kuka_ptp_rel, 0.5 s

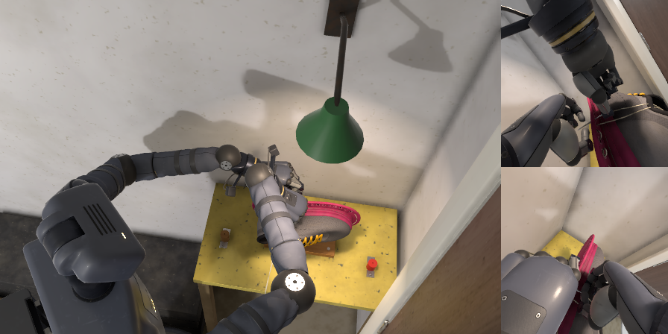R joints 86 -6 -95 70 58 -96 121, 572 91 209, -2 14 -99, 73 -67 -10, 0, tips 18 39 106, 20 51 108, 7 44 69, -10 41 62, -21 40 56. L joints 30 39 -32 100 65 -36 -14, 611 131 209, 38 -39 -84, -65 53 -54, 5, tips 17 -33 106, 18 -61 108, 6 -44 74, -10 -40 66, -22 -40 59. Torso joints 769. Base. Camera 119 -448 1487, 28 47 -83, 87 -50 1

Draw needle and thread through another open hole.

L: PTP_REL {A1 -0.07, A2 0.10, A3 0.08, A4 0.26, A5 -0.12, A6 -0.09, A7 0.23}
L: GRIP(0.0)
L: SET_thumb({thumb_x 0.0, thumb_y -4.1, thumb_z 0.0})
L: SET_index({index_x 2.0, index_y 9.4, index_z 0.5})
